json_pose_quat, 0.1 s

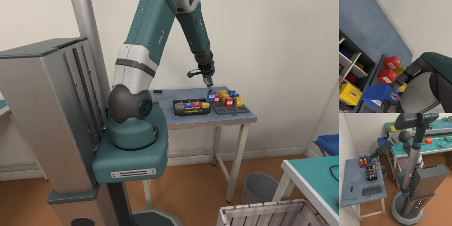R 425 435 125, 31 -12 -94, 25 97 -4, 11, tips 15 29 124, 16 67 125, 6 43 65. Base. Camera 131 -425 497, 6 87 -49, 100 -9 -3
{"arm": {"position": [0.425, 0.435, 0.125], "rotation": [0.163, 0.123, 0.978, -0.042], "gripper": 0.011, "thumb": [0.015, 0.029, 0.124], "index": [0.016, 0.067, 0.125], "middle": [0.006, 0.043, 0.065]}, "base": [0.000, 0.000, 0.000]}

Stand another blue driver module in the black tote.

{"arm": {"position": [0.416, 0.429, 0.124], "rotation": [0.161, 0.118, 0.979, -0.045], "gripper": 0.000, "thumb": [0.015, 0.034, 0.123], "index": [0.016, 0.061, 0.124]}}
